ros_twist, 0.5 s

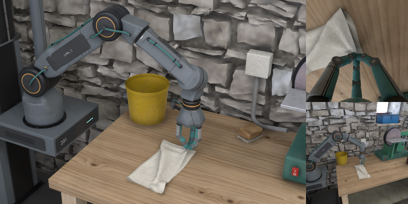R 640 54 34, 0 0 -100, 79 61 0, 0, tips 0 -8 148, 3 3 147, -7 2 148. Camera 1180 -1267 969, -40 78 -48, 89 46 0

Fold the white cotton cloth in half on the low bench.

twist: {linear: {x: 0.004, y: -0.001, z: -0.011}, angular: {x: 0.00, y: 0.00, z: 0.00}}
gripper: {position: 0.007}
thumb: {thumb_x: 0.000, thumb_y: -0.021, thumb_z: 0.009}
index: {index_x: 0.022, index_y: 0.013, index_z: 0.014}
middle: {middle_x: -0.021, middle_y: 0.012, middle_z: 0.013}
